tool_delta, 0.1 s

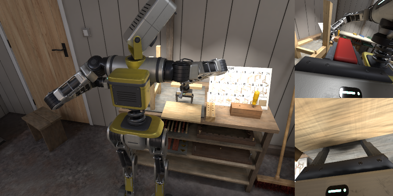R 247 828 1246, 6 98 21, -96 0 27, 100. L -176 563 1109, 100 -3 -9, -9 0 -100, 42. Base. Camera 1620, -2 53 85, 100 4 0

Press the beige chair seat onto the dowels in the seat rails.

R498500496500501500500 L501500500500500500490 B500500500
